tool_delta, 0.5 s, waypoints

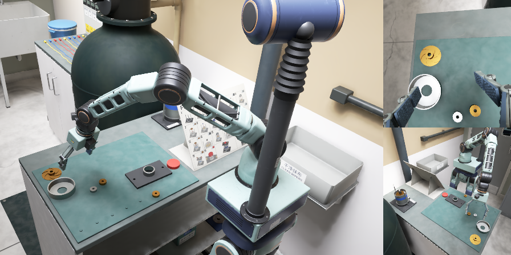R -378 851 1027, -33 92 23, 58 0 82, 114. Base. Camera 974, 5 55 84, 100 -8 0

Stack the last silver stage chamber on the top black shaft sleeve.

R481422541503501496500 B500500500
